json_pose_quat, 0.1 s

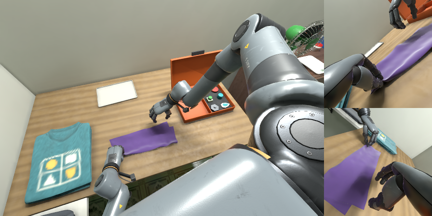R 489 -229 69, 2 1 -100, 27 96 1, 50, tips 17 13 123, 27 80 125, 6 80 125, -16 80 121. L 420 35 26, 30 -10 -95, -90 31 -32, 0, tips 16 -40 125, 24 -54 125, 6 -52 126, -13 -48 121. Base. Camera 113 -35 755, 52 -28 -81, -47 -88 0
{"right": {"position": [0.489, -0.229, 0.069], "rotation": [0.007, 0.136, 0.991, 0.006], "gripper": 0.050, "thumb": [0.017, 0.013, 0.123], "index": [0.027, 0.080, 0.125], "middle": [0.006, 0.080, 0.125], "ring": [-0.016, 0.080, 0.121]}, "left": {"position": [0.420, 0.035, 0.026], "rotation": [0.095, -0.572, 0.805, -0.129], "gripper": 0.000, "thumb": [0.016, -0.040, 0.125], "index": [0.024, -0.054, 0.125], "middle": [0.006, -0.052, 0.126], "ring": [-0.013, -0.048, 0.121]}, "base": [0.000, 0.000, 0.000]}

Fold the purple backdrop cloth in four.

{"right": {"position": [0.489, -0.230, 0.067], "gripper": 0.045, "thumb": [0.017, 0.018, 0.123], "index": [0.026, 0.076, 0.125], "middle": [0.006, 0.076, 0.125], "ring": [-0.015, 0.076, 0.121]}, "left": {"position": [0.420, 0.035, 0.025], "rotation": [0.094, -0.572, 0.804, -0.128], "thumb": [0.018, -0.060, 0.118], "index": [0.023, -0.044, 0.122], "middle": [0.006, -0.045, 0.122]}}
